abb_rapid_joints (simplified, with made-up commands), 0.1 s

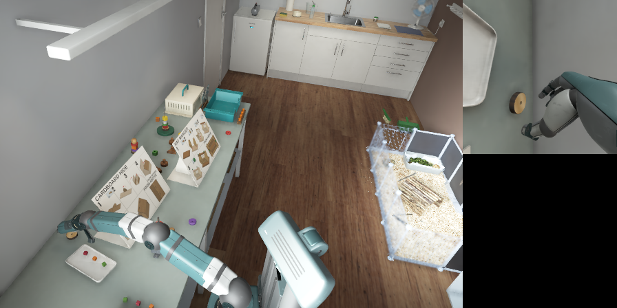R joints 26 63 50 15 -54, 792 -381 841, 16 -62 -77, 97 24 0, 42, tips 15 8 124, 15 86 125, 6 43 75. Torso joints 514. Base. Camera 159 619 2074, -5 -80 -60, -100 1 8
MoveAbsJ [26.2,63.4,49.8,14.8,-54.2], v10, fine, tool0;
g_MoveTo 42.0;
Set_thumb [15.2,7.6,124.3];
Set_index [15.2,85.6,125.1];
Set_middle [6.5,43.5,74.6];
Set_torso [513.5];
Set_base [0.0,0.0,0.0];

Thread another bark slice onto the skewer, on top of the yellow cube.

MoveAbsJ [25.8,66.6,47.4,13.8,-54.0], v150, fine, tool0;
g_MoveTo 41.9;
Set_thumb [15.2,7.5,124.3];
Set_index [15.2,85.8,125.0];
Set_middle [6.5,44.2,74.1];
